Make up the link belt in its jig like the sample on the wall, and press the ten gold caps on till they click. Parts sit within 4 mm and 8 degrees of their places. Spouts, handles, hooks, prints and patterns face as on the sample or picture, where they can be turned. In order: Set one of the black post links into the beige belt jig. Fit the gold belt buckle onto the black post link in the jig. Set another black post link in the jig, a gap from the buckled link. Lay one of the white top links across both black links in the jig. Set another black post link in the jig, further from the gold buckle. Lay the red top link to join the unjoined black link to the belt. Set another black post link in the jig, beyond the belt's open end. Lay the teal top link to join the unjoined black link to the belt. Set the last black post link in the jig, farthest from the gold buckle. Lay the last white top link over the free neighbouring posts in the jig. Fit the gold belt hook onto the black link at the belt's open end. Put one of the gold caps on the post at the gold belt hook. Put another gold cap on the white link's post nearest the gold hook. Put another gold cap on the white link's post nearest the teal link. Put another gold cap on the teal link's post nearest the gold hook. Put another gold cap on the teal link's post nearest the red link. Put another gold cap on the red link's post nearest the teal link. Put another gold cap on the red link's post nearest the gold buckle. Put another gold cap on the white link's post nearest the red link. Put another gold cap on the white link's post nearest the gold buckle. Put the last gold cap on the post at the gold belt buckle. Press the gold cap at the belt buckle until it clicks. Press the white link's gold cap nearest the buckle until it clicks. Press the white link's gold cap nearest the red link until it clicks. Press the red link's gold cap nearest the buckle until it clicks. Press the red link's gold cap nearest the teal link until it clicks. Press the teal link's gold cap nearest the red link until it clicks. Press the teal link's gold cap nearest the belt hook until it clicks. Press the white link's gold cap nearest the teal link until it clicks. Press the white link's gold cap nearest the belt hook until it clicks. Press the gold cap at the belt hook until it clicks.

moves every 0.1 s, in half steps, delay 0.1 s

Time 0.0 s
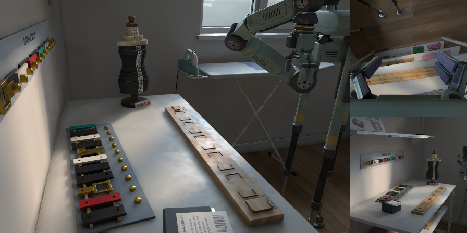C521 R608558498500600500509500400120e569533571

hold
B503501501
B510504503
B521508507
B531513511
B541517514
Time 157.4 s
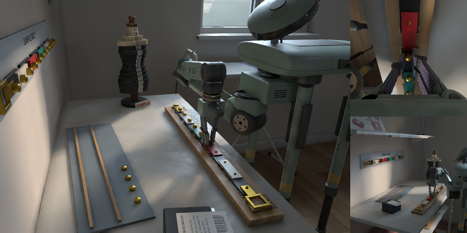C521 R534614487500600500404500472016e513574573

hold
hold
R500498500
R500488500
R498478499
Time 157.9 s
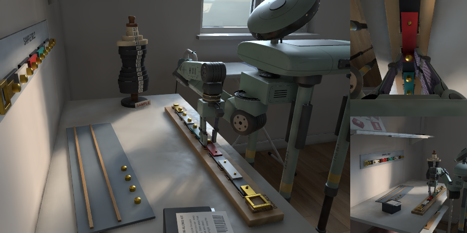C521 R534614487500600500404500472027e513574573

R490470494
R477470488
R449478475
R426488463
R411496454
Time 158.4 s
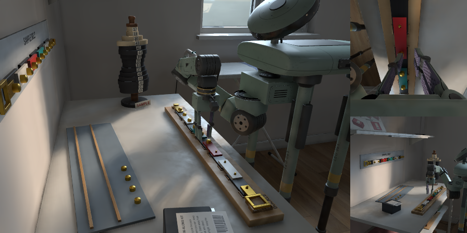C521 R526608483501600500404500472027e512572570

R403498451
R400500449
R400500449
R398500448
R400500449
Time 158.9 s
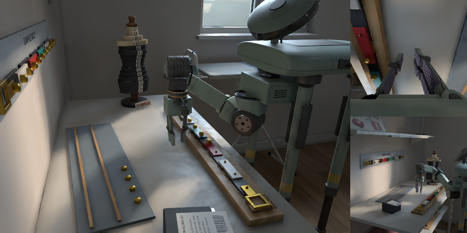C521 R501607470501600500404501472027e504572558

R403500451
R401502450
R401508450
R400516449
R408524454
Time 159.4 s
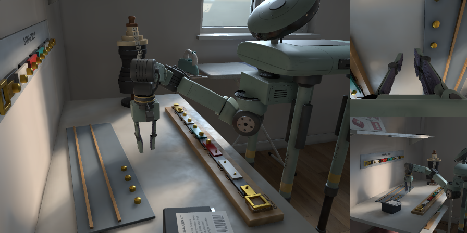C521 R476608458501600500404501472027e497573543

R419530459
R445530471
R468526483
R487514494
hold
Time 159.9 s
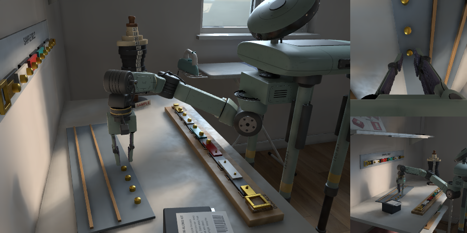C521 R461615450501600500404501472027e492577531

hold
hold
R501518498
R501532498
R500534500
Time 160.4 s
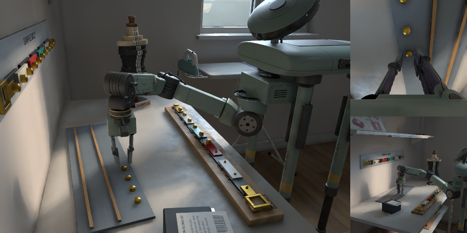C521 R461617450500600500404500472027e492578532

R500526500
R500514500
hold
hold
R501500498500500500487
hold
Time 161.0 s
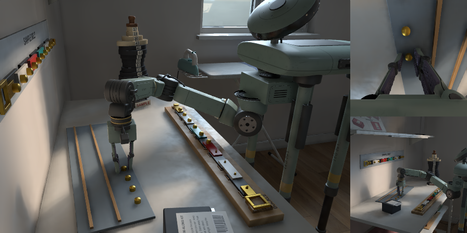C521 R461622450500600500404500472027e491581533

R500500500
hold
hold
hold
R500478500
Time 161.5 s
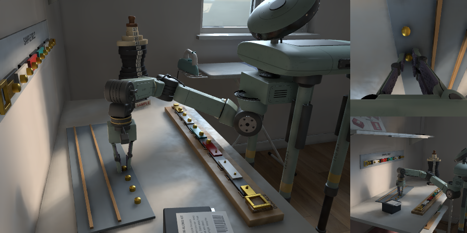C521 R461622450500600500404500472016e491581533

R503454499
R512436503
R526438507
R554454515
R582474520
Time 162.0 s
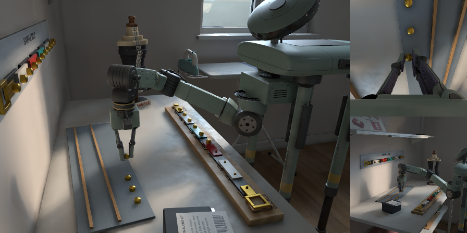C521 R465610451500600500404500472016e493575532

R599490526
R605496525
R606500526
R606502526
R605502528
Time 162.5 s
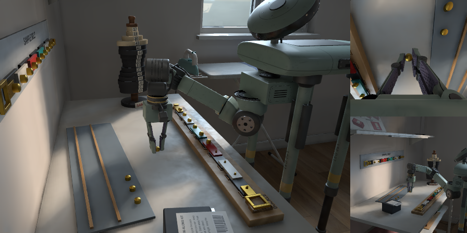C521 R491607457499600500404499472016e498571543

R605500528
R606500526
R608500527
R606502526
R603502527
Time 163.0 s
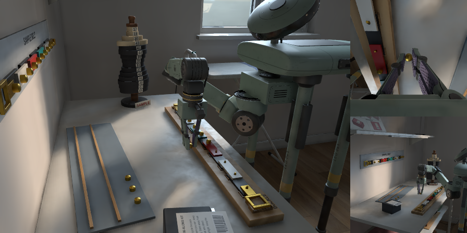C521 R518607464499600499404499472016e502568551

R597506523
R584510520e490508489
R557514514e482518487
R529516506e486516492
R511514502e495508497
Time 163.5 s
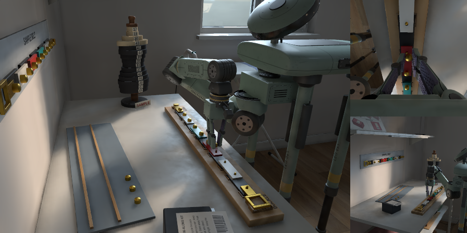C521 R538610470499600500404499472016e503567551

R503512499
hold
R500504500
hold
R500500500
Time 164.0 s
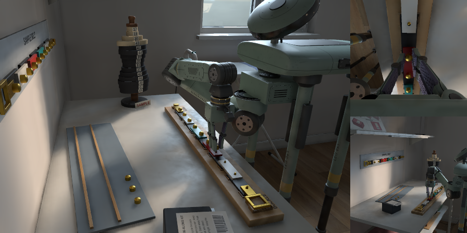C521 R538612470500600500404500472016e502568551

R500500500
R500502500
R500508500
R500510500
R500512500
R500512500
R500510500
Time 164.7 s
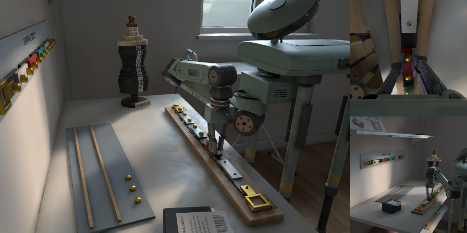C521 R538614470500600500404500472016e502569551

hold
hold
R500502500500502500511
hold
R500502500500500500500
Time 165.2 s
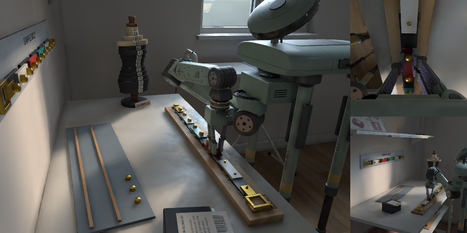C521 R538615470500600500404500472016e502569551

hold
R500498500
R500488500
R498476499
R492470495
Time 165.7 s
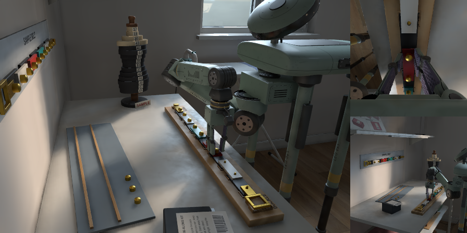C521 R538614470500600500404500472027e502569551

R479468489
R451478477
R426488468
R409496460
R404498457
